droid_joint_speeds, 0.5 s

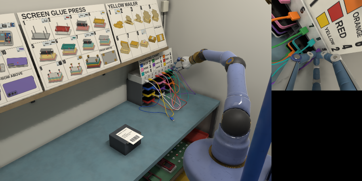R joints 71 64 48 53 6 38 -3, 646 -487 186, 83 0 -56, 29 -86 42, 2, tips 0 -10 146, 5 3 143, -10 5 146. Torso joints 460. Base. Camera -128 827 759, 59 -67 -45, -76 -66 0

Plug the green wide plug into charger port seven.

[0.01, 0.00, 0.00, 0.00, 0.00, 0.00, 0.00, 0.85, 0.000, -0.025, 0.006, 0.021, 0.012, 0.007, -0.027, 0.016, 0.008, 0.000, 0.000, 0.000, 0.000]
